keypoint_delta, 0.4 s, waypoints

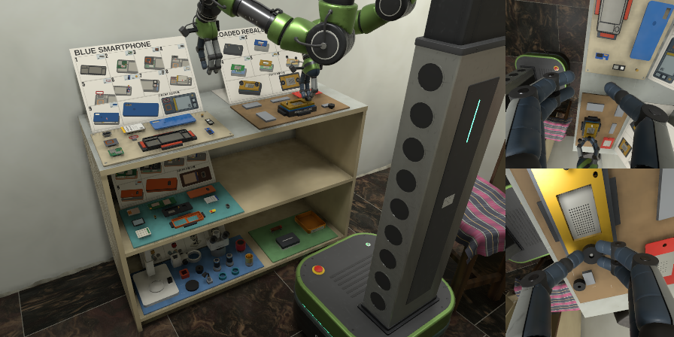R 215 543 1453, -1 100 4, -32 -4 95, 15, tips 0 -16 144, 12 16 146, -12 16 146. L -139 351 1195, 0 100 0, -52 1 85, 39, tips 0 28 145, 12 -28 147, -12 -28 146. Base. Camera 1365, 0 52 86, 100 0 0

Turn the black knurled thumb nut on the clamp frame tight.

R498500500493499514511500488t500530484i500476489m500474488 L500500500t500500500i500500500m500500500
